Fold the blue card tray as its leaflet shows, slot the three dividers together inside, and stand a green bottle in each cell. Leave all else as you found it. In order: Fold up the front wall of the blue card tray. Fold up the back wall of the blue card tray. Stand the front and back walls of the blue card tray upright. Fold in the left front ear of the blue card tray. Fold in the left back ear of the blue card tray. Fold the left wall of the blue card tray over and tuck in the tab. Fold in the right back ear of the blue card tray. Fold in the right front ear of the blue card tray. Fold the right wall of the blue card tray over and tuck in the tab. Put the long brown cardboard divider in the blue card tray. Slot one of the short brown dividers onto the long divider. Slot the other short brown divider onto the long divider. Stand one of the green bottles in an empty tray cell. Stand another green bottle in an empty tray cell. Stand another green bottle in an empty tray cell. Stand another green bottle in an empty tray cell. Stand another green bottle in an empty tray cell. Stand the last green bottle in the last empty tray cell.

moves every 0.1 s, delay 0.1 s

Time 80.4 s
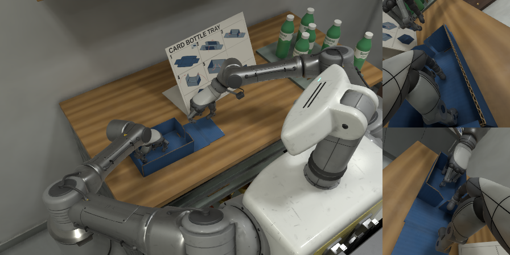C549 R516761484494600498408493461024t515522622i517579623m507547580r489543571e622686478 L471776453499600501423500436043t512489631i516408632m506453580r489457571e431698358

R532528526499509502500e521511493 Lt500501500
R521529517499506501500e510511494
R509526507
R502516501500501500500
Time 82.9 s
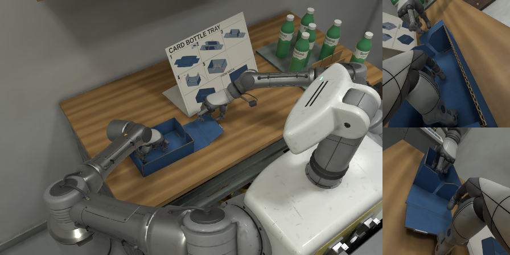C549 R522769491473596493408473473032t514515623i517579623m507547580r489543571e633698473 L471776453499600501423500436043t512491631i516409632m506453580r489457571e431698358

R476499485496500511500t503520497 Li502504501
R477494487498500505500t500501500 Li502503501
R479483487500500498500t499492501 Lt500498500
R477476486503500491500t498491502
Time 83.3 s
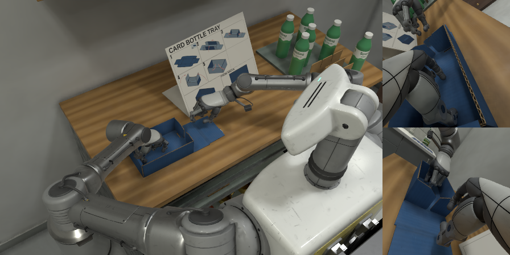C549 R512764485460591488413458474016t516530621i517579623m507547580r489543571e632703471 L471776453499600501423500436042t512489631i516408632m506453580r489457571e431698358

R474475485505500485500t499494501 Li501505501
R472477483505500483500
R474479484504501485500
R492480495502501495500 Lt500499500
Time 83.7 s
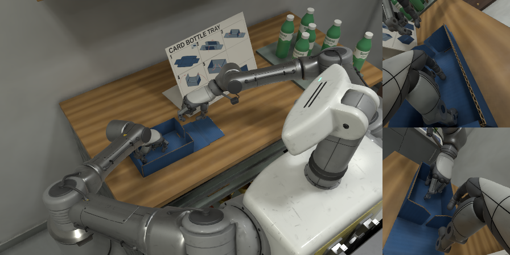C549 R503755479479598494406479472024t515523622i517579623m507547580r489543571e621687478 L471776453499600501423500436042t512489631i516408632m506453580r489457571e431698358

R514479508499500506500
R533479519496500514500
R542481525494500517500
R544493525494500516500
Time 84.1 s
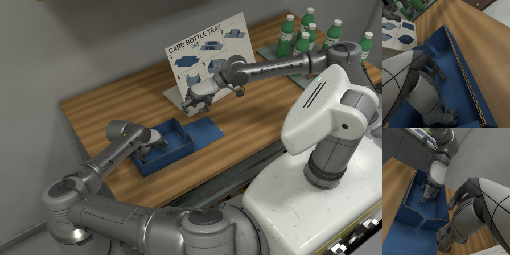C549 R509746483471595493409470473024t515523622i517579623m507547580r489543571e626683479 L471776453499600501423500436043t512490631i516409632m506453580r489457571e431698358

R544508522495499514500 Lt500499500
R542523519496499511500e531537478
R539531516497500509500e522536479
R528534512498500505500e510531484
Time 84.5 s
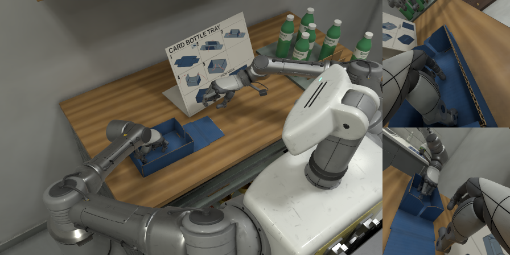C549 R526750491454588487416452474024t515523622i517579623m507547580r489543571e644694471 L471775453499600501423500436043t512490631i516409632m506453580r489457571e431698358

R516530508499500502500e501523490
R506518504
R501507501
hold
